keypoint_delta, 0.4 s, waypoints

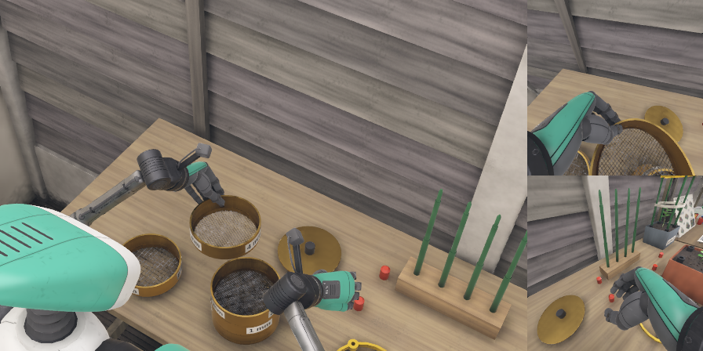R 165 1288 873, 0 79 61, 100 0 0, 30, tips 15 24 124, 21 69 125, 3 69 125, -13 70 122, -27 72 110. L -71 1270 1068, 56 81 -17, -1 -20 -98, 0, tips 15 -42 124, 19 -53 125, 5 -53 126, -13 -48 122, -28 -50 109. Camera 1457, 1 74 67, 100 -2 0

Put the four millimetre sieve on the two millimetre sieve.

R500500500t500500500i500499500m500500500r500500500l500500500 L559496433485499474492499473t505464480i501518491m500512494r501505498l500500500
